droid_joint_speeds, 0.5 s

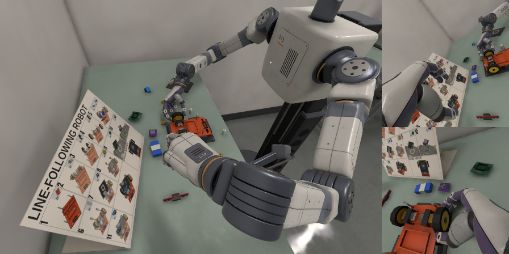R joints 29 42 -44 107 59 -47 68, 527 -67 54, -14 81 -57, 97 -2 -26, 52, tips 12 14 124, 24 79 125, 6 81 125, -10 43 56, -22 42 51. L joints 54 44 -9 77 95 -98 -48, 586 326 289, 13 -31 -94, -36 87 -34, 65, tips 15 -7 124, 24 -87 125, 6 -87 125, -10 -40 66, -21 -39 59. Torso joints 721. Base. Camera 646 550 657, -20 -65 -73, -97 25 4

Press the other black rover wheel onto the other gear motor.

[-0.01, 0.03, 0.01, 0.00, 0.04, 0.01, -0.03, 0.62, -0.003, 0.001, 0.000, 0.001, 0.002, 0.000, 0.000, 0.001, -0.002, 0.000, 0.000, 0.000, 0.000, 0.000, 0.000, 0.00, 0.00, 0.00, 0.01, 0.00, 0.00, 0.01, 0.33, 0.000, 0.000, 0.000, 0.000, 0.000, 0.000, 0.000, 0.000, 0.000, 0.000, 0.000, 0.000, 0.000, 0.000, 0.000, 0.000, 0.000, 0.000, 0.002]
